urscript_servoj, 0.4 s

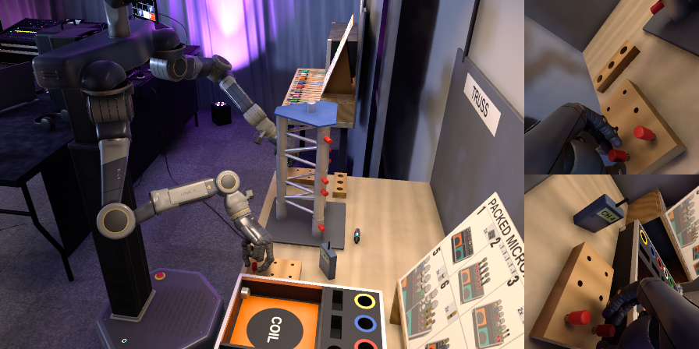R joints 65 35 -93 97 -5 -82 41, 478 -304 63, -10 -36 -93, 96 -27 0, 26, tips 14 26 124, 24 68 125, 6 68 125, -10 41 66, -21 39 59. L joints 67 71 -119 100 22 -52 61, 484 306 62, 0 21 -98, -100 1 0, 17, tips 15 -31 125, 23 -63 126, 6 -64 125, -10 -40 66, -22 -39 60. Torso joints 607. Base. Camera 671 -1190 861, -16 86 -49, 98 18 -2
servoj([1.1423, 0.6188, -1.6244, 1.6962, -0.0872, -1.4259, 0.7144]) # right
rq_move(185) # right
set_thumb([0.014, 0.026, 0.124]) # right
set_index([0.024, 0.068, 0.125]) # right
set_middle([0.006, 0.068, 0.125]) # right
set_ring([-0.010, 0.041, 0.066]) # right
set_little([-0.021, 0.039, 0.059]) # right
servoj([1.1690, 1.2441, -2.0761, 1.7406, 0.3882, -0.9069, 1.0607]) # left
rq_move(209) # left
set_thumb([0.015, -0.031, 0.125]) # left
set_index([0.023, -0.063, 0.126]) # left
set_middle([0.006, -0.064, 0.125]) # left
set_ring([-0.010, -0.040, 0.066]) # left
set_little([-0.022, -0.039, 0.060]) # left
set_torso([0.607])
set_base([0.000, 0.000, 0.0000])

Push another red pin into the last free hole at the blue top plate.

set_thumb([0.015, 0.026, 0.124]) # right
set_ring([-0.010, 0.041, 0.065]) # right
set_little([-0.021, 0.039, 0.058]) # right
servoj([1.1672, 1.2431, -2.0766, 1.7403, 0.3860, -0.9096, 1.0613]) # left
rq_move(238) # left
set_thumb([0.015, -0.035, 0.125]) # left
set_index([0.023, -0.057, 0.126]) # left
set_middle([0.006, -0.057, 0.125]) # left
set_ring([-0.010, -0.040, 0.065]) # left
set_little([-0.021, -0.039, 0.059]) # left
